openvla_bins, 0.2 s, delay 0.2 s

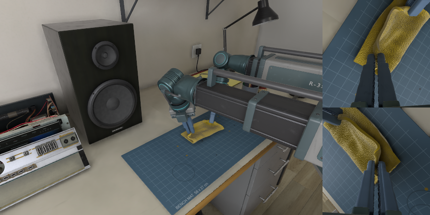R 205 50 781, -16 98 15, 23 -11 97, 5. L 110 85 725, 33 67 67, 93 -12 -35, 4. Camera 471, -3 -87 -50

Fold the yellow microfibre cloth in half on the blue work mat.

128 128 129 128 128 128 57 127 128 128 127 128 128 58
